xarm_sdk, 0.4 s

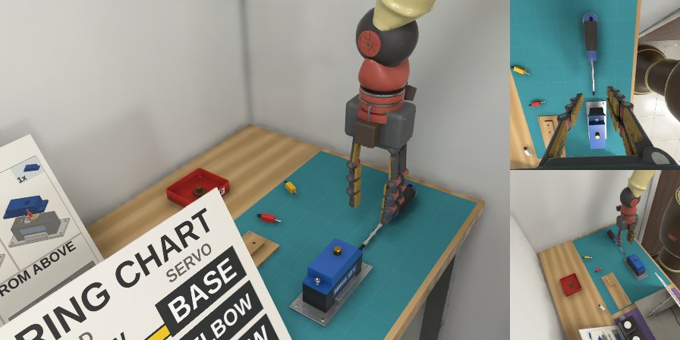R 478 -90 96, -1 1 -100, -100 8 1, 50. Camera 238 565 613, 49 -68 -55, -83 -56 -5
arm.set_servo_cartesian([478.3, -90.0, 95.8, 179.6, 0.3, -94.6])
arm.set_gripper_position(322)

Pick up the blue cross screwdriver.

arm.set_servo_cartesian([469.8, -177.2, 84.2, 179.5, 0.0, -94.6])
